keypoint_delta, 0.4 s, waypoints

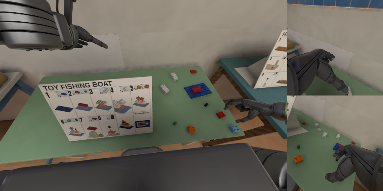R 403 410 175, -36 93 -11, -30 0 95, 52, tips 13 7 104, 20 71 105, 5 72 105, -9 33 56, -18 33 50. L -166 171 341, 46 67 58, 79 -1 -61, 81, tips 13 10 103, 18 -89 104, 3 -89 105, -11 -90 102, -24 -88 86. Base. Camera 535, 0 83 56, 100 0 0

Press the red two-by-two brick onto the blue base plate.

R552559553503501499502502498t500500500r500500500l500500500 L500500500500500501500500500 B500500500
